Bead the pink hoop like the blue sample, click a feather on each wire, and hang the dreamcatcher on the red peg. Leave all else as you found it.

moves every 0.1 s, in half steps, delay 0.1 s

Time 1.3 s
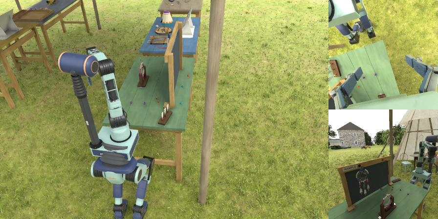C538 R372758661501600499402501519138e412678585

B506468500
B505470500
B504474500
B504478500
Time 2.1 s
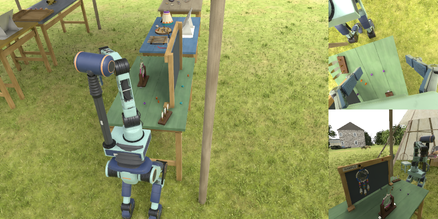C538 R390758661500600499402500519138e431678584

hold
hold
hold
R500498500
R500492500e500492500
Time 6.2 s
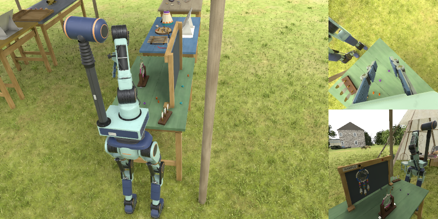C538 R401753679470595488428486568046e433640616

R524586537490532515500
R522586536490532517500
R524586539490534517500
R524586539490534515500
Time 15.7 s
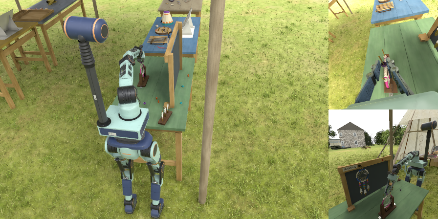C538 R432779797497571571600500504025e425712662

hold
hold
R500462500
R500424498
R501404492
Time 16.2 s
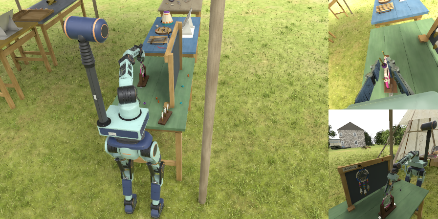C538 R432771797497570571600500504025e425707661

R506412483498500500521
R514432461
R522456438e474390461
R527474416500498500500e487382450
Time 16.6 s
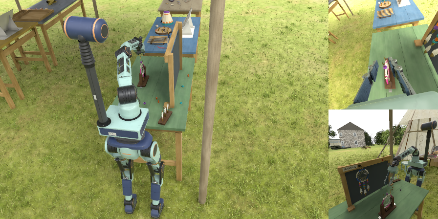C538 R435756789497570571600500504046e421687655

R532484405
R537488395498498500500
R537486395498498500500
R537486395498496500500
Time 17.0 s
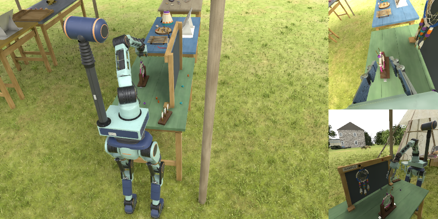C538 R443752768496570572600500506046e427662642

R537488395
R537488395498498500500
R537488393498498500500e548442426
R539488393498496500500
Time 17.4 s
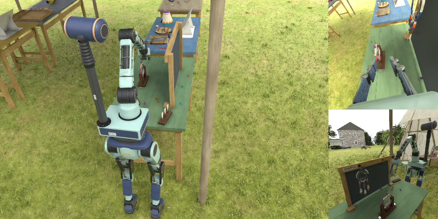C538 R451749745495569572600499507046e441647626

R537490395
R539490395498498502500
R537490395498496502500
R539490395
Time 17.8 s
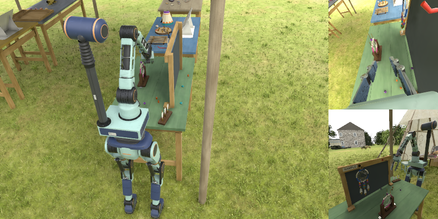C538 R459745722493569572599500510046e444638610

R539488395498498500500
R539488397
R541488398500498500500
R541488398500496500500
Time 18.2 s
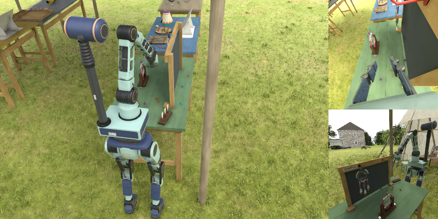C538 R467742700492569572599499512046e444632594

R539486397
R539486397498498502500
R542486400498498502500
R555490417500498502500
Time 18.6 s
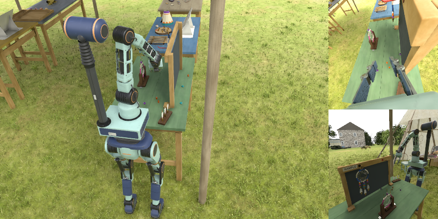C538 R474740680490569572599500513046e442630583

R571494437500498500500
R593496457498496500500
R607498475
R614502482
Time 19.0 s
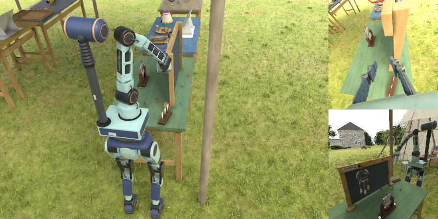C538 R494738668488569572599500516046e447630583

R612502483500498500500
R598514484
R582530488502498500500
R553558495
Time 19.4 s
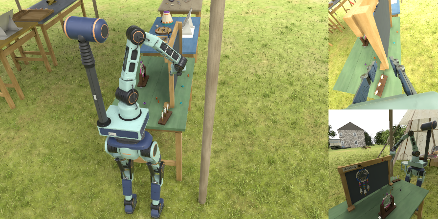C538 R515741664486569571598501518046e461636596

R524586502
R505604507500498498500
R502610504
R500600504500498500500
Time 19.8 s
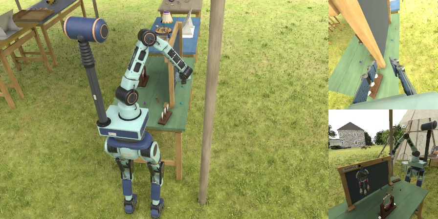C538 R519762666485568572598500520046e475645606

R498582502
R498550504
R500522502
R500504500
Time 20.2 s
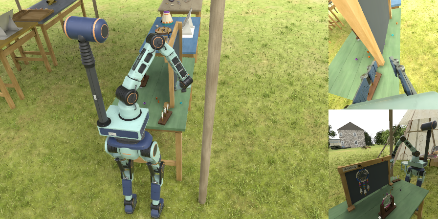C538 R518774666485568572598500520046e482652611

hold
R500502500
hold
hold
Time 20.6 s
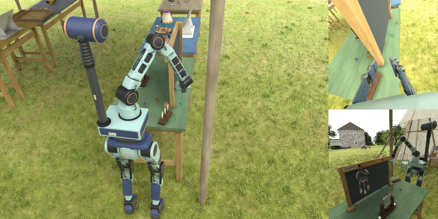C538 R518775666485568572598500520046e482653612

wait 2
R503518514496490498500
R507536531491480493500
R510550543487474491500
R507554545487470491500
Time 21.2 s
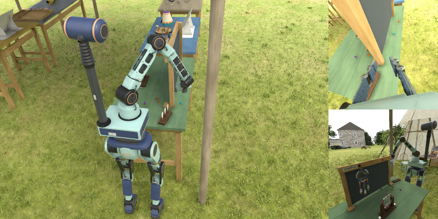C538 R519780671481572567595498530046e484658618

R507556547487470489500
R509556547487472489500
R509556547487470489500
R509556547485470488500
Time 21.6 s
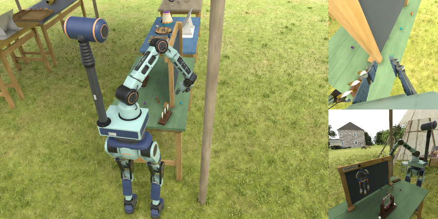C538 R521792681472580553586495552046e487670628

R509556547487472489500e494564556
R509556547487472489500
R509556547487470489500
R509554545487470489500
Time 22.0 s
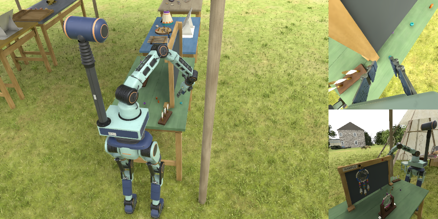C538 R523804691468587537571496570046e486686640

R509554545487470489500
R509554545489472489500
R508546541491476491500
R507536531493482491500
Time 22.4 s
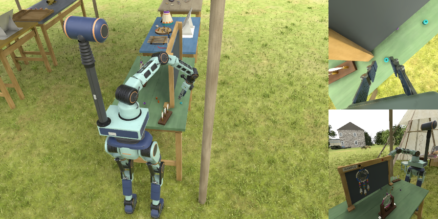C538 R524816701468592521553499585046e486705646

R504520517497490494500
R501508506
hold
R502500502
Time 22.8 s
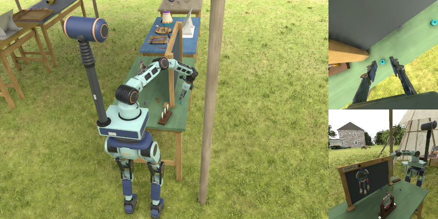C538 R525820704470594516547500588046e485709647

R500500502500500500500
hold
hold
hold
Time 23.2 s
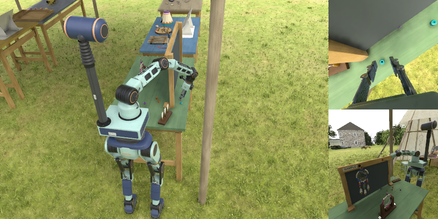C538 R525820704470594516547500588046e485710647

hold
R494516495500500500493
R489534491
R489540491
R494536495
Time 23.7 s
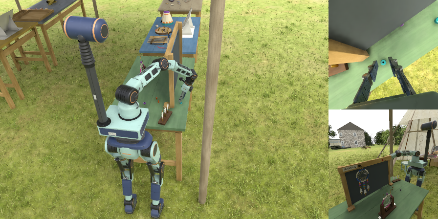C538 R523826702470594516547500588039e485712648

R498528498
R500516502
R500508500
hold
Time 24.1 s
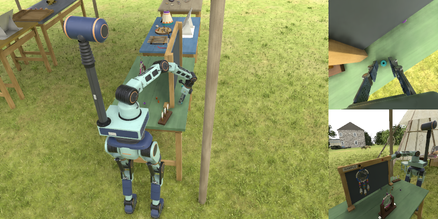C538 R523830702470594516547500588039e486715647

R500500500
R500500500500500500479
R500500500
hold
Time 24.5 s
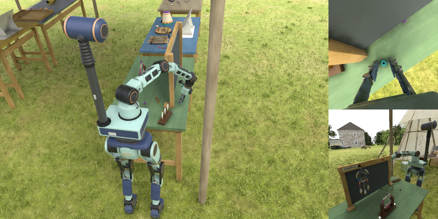C538 R523830702470594516547500588028e486715647

hold
R500500500500500500495
hold
hold
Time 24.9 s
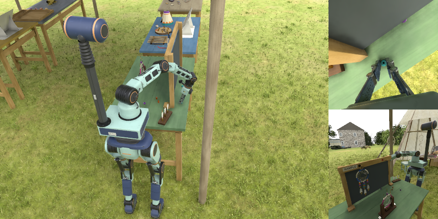C538 R523830702470594516547500588019e486715647

hold
R498506500500500500512
hold
hold
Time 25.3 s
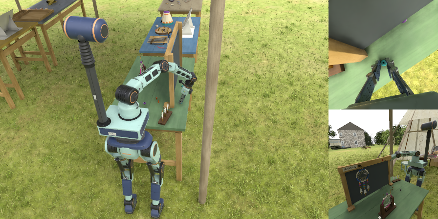C538 R523830702470594516547500588030e486715647

hold
hold
R502502500
R502504500
R500504500
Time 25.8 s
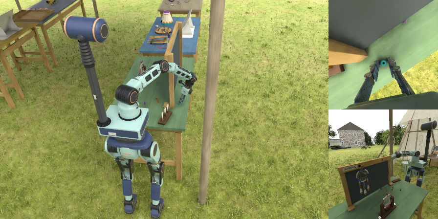C538 R523830702470594516547500588030e486715647

hold
hold
R498500502
R498500502500500500487
R498500502
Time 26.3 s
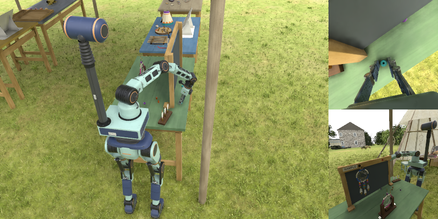C538 R523831702470594516547500588030e486715647

hold
hold
R500500500500500500494
hold
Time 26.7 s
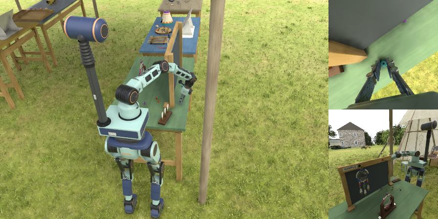C538 R523831703470594516547500588021e486715647

R500500500500500500494
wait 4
R500472480500506500500
R500444458500512500500
R501430436500516500500
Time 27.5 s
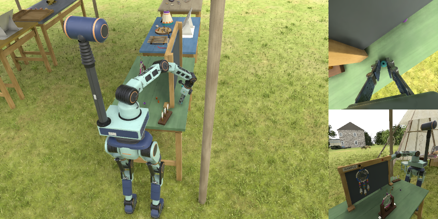C538 R523827700471594518550499587021e485706647

R500432420498520502500e486400482
R501434412498522502500e484406476
R501432410498522502500
R503432410498522502500
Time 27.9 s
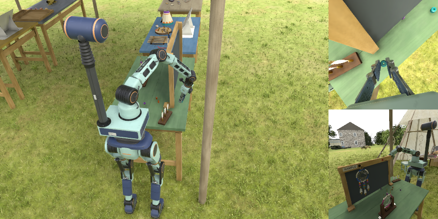C538 R523812683474594523563498578021e482684641

R503434410496522502500
R505434410496522502500
R505434410498522502500
R503432408498522502500
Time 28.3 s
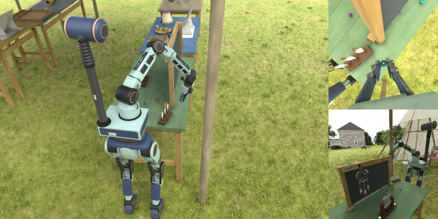C538 R524797663478594526575499566021e479666631

R503432410498522502500
R503434410498522502500
R505434408500524502500
R505434410500524502500e475452453
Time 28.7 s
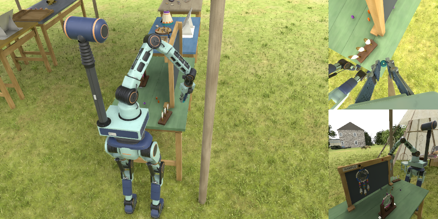C538 R525783644483594530585499552021e475653619

R503432412498522502500
R503434414498522502500
R505432410498522502500
R505432408498522502500
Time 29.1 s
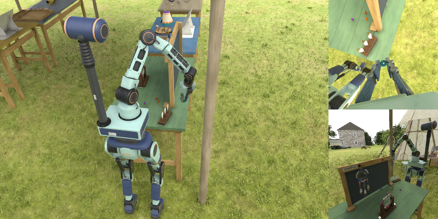C538 R526768625488594532593499536021e468643607

R505432410498522500500
R505432408500524500500
R505432410500524502500
R505432408498524502500
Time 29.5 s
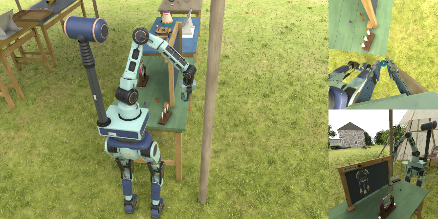C538 R527754605494594534598499519021e461635594

R503432410498522502500
R505432412498522500500
R505432410498522500500
R505432408500524502500
